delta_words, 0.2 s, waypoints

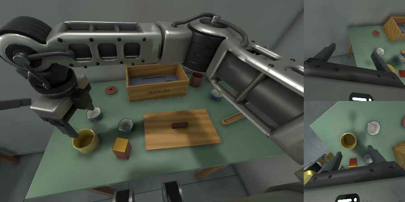R -196 287 183, -9 100 2, 15 0 99, 79. L -416 257 235, 18 64 75, 97 0 -23, 110. Base. Head -9 49. Camera 417, 0 75 66, 100 0 0

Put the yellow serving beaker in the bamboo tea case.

R left 14 down 25 near 12 ccw 1 open 10 L right 0 B500500500
